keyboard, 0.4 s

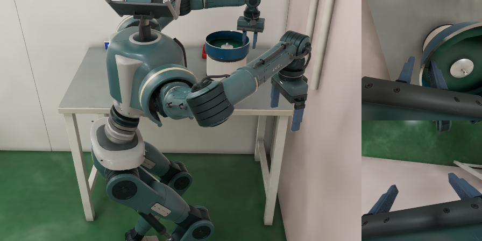R 275 662 971, 0 100 0, -29 0 96, 110. L 285 797 1715, 0 100 1, -96 0 29, 32. Base. Camera 977, -1 57 82, 100 2 0

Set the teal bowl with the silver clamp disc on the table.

L> x32
